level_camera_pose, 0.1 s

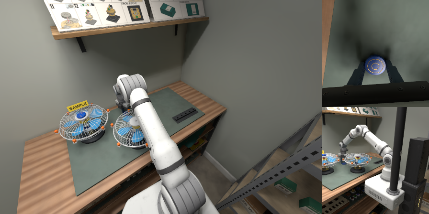R -273 680 685, 0 100 0, 87 0 -49, 48. Base. Camera 707, 0 67 74, 100 0 0
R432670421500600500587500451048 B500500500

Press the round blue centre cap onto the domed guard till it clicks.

R432670421500600500587500451037
